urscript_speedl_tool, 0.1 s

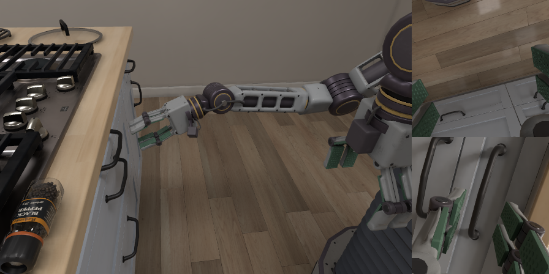R -161 429 594, -89 32 -33, -32 -95 -5, 45. L 248 316 294, 0 100 0, 14 0 -99, 112. Camera 487, 2 59 81, 100 -3 0

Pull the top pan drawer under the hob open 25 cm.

speedl(in_tool([0.009, -0.002, 0.060, 0.00, 0.00, 0.00]), a=5) # right
rq_move(152) # right
speedl(in_tool([0.000, 0.000, 0.000, 0.00, 0.00, 0.00]), a=5) # left
rq_move(0) # left
